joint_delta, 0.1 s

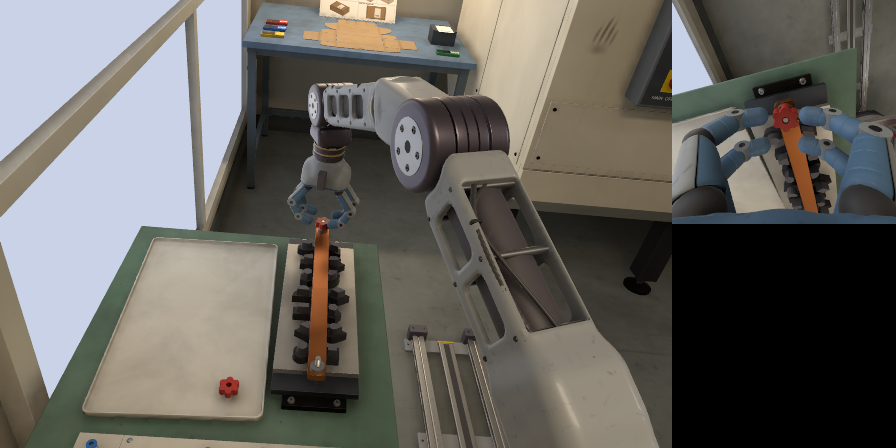R joints 72 57 54 0 68 122, 526 -706 909, 0 -1 -100, -97 23 0, 30, tips 18 -23 131, 18 23 130, -18 23 130, -18 -23 130. Torso joints 385. Base. Camera 577 201 1518, -7 -83 -56, -99 2 10

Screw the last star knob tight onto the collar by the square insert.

R481442594501464330501t500500500i500501500m500500500r500500500 B500500500
